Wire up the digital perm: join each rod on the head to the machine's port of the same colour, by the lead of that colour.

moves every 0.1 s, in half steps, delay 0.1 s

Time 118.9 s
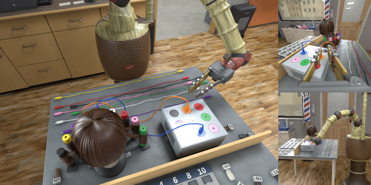C547 R553620369420523445442493581023e545535448

R499472629560516443500
R497496639561520430500
R496516643555526423500
R496530643546530419500
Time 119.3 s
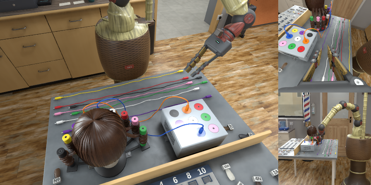C547 R553616395437572472446485583023e530503460

R497540639536532422500
R497548635523534427500
R496554626514534439500
R495556612507530451500
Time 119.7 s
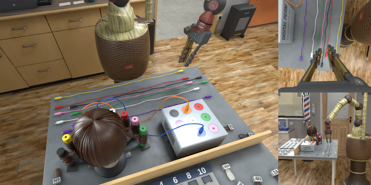C547 R553625424480598498459494591023e508486470

R497554592503522467500
R499552571502514479500
R499544549502508490500
R498534532
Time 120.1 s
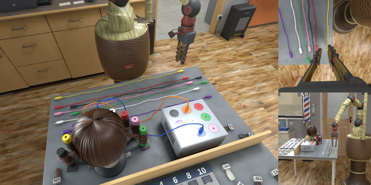C547 R553637442502600500471500596023e499484478

R497522518501502498500
R498510510
hold
hold
